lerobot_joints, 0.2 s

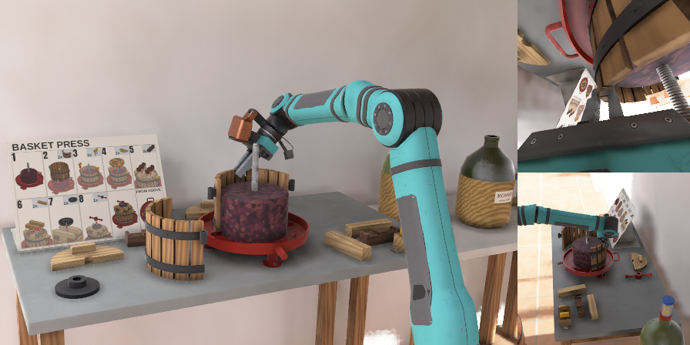R joints 10 19 84 43 82 -100, 853 14 193, 9 67 -73, -99 14 0, 14. Base. Camera -639 972 660, 80 -55 -26, -56 -83 4
{"j1.pos": 10.0, "j2.pos": 18.9, "j3.pos": 83.8, "j4.pos": 43.2, "j5.pos": 82.0, "j6.pos": -100.4, "grip.pos": 13, "forward.pos": 0.0, "left.pos": 0.0, "turn_left.pos": 0.0}

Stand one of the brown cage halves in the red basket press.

{"j1.pos": 9.9, "j2.pos": 18.9, "j3.pos": 83.9, "j4.pos": 43.3, "j5.pos": 82.0, "j6.pos": -99.7, "grip.pos": 24, "forward.pos": 0.0, "left.pos": 0.2, "turn_left.pos": 0.0}
